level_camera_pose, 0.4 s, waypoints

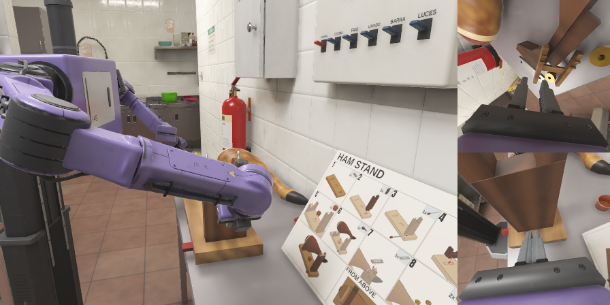R 2 347 673, -17 67 72, 97 0 23, 3. L -207 386 1339, 24 73 64, -69 59 -42, 26. Base. Camera 469, 0 25 97, 100 1 0
R500587418483567572597500523003 L448596585524573564431559458026 B500500500

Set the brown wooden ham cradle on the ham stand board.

R501587418483567572597500523006 L450603588526572565432561459026
